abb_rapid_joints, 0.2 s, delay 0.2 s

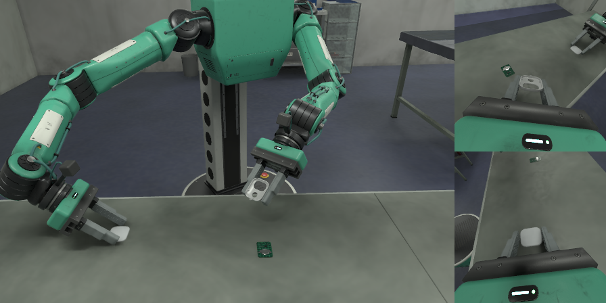R joints 35 70 -36 58 -53 78 -91, 581 -630 16, 37 67 -64, 88 -48 0, 47. L joints 61 -19 -56 48 58 -47 157, 689 -349 68, 28 -77 -58, -94 -34 0, 42. Torso joints 512. Camera 1183 -674 483, -78 41 -47, 48 88 -3
T_ROB_R: MoveAbsJ [34.6,70.4,-35.7,57.5,-53.2,78.2,-91.3], vmax, fine, tool0;
T_ROB_R: g_MoveTo 47.4;
T_ROB_L: MoveAbsJ [60.7,-19.1,-55.5,48.0,58.0,-46.5,157.4], vmax, fine, tool0;
T_ROB_L: g_MoveTo 41.6;
Set_torso [511.7];

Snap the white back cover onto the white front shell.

T_ROB_R: MoveAbsJ [35.6,72.5,-35.3,60.9,-53.0,78.2,-86.9], vmax, fine, tool0;
T_ROB_R: g_MoveTo 37.4;
T_ROB_L: MoveAbsJ [60.7,-19.0,-55.5,48.0,58.0,-46.5,157.4], vmax, fine, tool0;
T_ROB_L: g_MoveTo 31.4;
